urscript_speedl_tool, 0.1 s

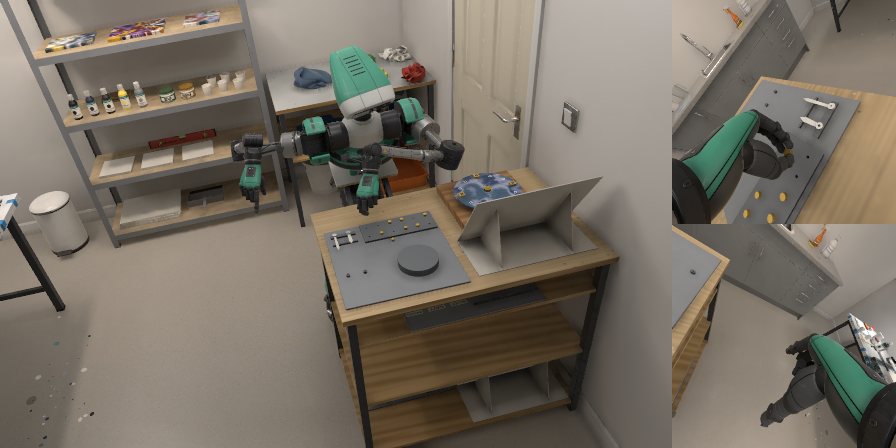R -409 1069 1648, 0 100 0, -14 0 -99, 70, tips 15 -12 123, 16 102 125, 6 44 74, -10 40 66, -22 39 60. L -28 1149 1641, 1 100 0, 31 0 95, 6, tips 15 -37 124, 23 -57 125, 6 -58 125, -10 -42 56, -22 -42 51. Base. Camera 1246, -7 59 81, 99 12 0

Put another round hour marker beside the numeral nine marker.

speedl(in_tool([0.000, 0.000, 0.000, 0.00, 0.00, 0.00]), a=5) # right
rq_move(70) # right
set_thumb([0.000, 0.000, 0.000]) # right
set_index([0.000, 0.000, 0.000]) # right
set_middle([0.000, 0.000, 0.000]) # right
set_ring([0.000, 0.000, 0.000]) # right
set_little([0.000, 0.000, 0.000]) # right
speedl(in_tool([-0.197, 0.083, -0.069, 0.01, -0.01, -0.07]), a=5) # left
rq_move(255) # left
set_thumb([0.000, 0.000, 0.000]) # left
set_index([0.000, 0.000, 0.000]) # left
set_middle([0.000, 0.000, 0.000]) # left
set_ring([-0.010, -0.015, -0.013]) # left
set_little([0.000, 0.000, 0.000]) # left
set_base([0.000, 0.000, 0.00])
